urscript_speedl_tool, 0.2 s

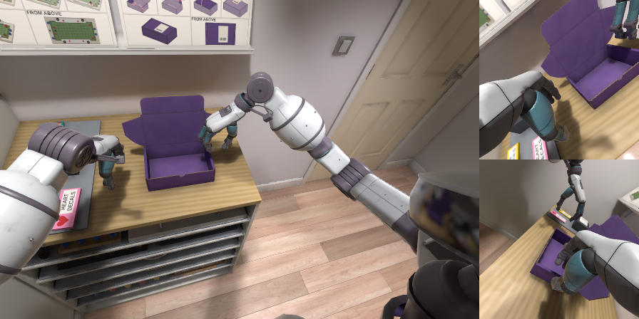R 9 617 604, -3 100 -1, -96 -3 -28, 31, tips 22 33 153, 30 84 155, 6 84 154. L -290 615 456, 0 100 0, 12 0 -99, 74, tips 21 -11 153, 30 -105 154, 6 -105 154. Base. Camera 1630, 11 74 66, 99 -14 0

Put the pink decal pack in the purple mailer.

speedl(in_tool([0.075, 0.036, 0.002, -0.03, 0.01, -0.07]), a=5) # right
rq_move(188) # right
set_thumb([0.000, 0.000, 0.000]) # right
set_index([0.000, 0.000, 0.000]) # right
set_middle([0.000, 0.000, 0.000]) # right
speedl(in_tool([-0.013, 0.097, -0.005, 0.01, -0.02, -0.02]), a=5) # left
rq_move(96) # left
set_thumb([0.000, 0.000, 0.000]) # left
set_index([0.000, 0.000, 0.000]) # left
set_middle([0.000, 0.000, 0.000]) # left
set_base([0.070, 0.002, -0.06])
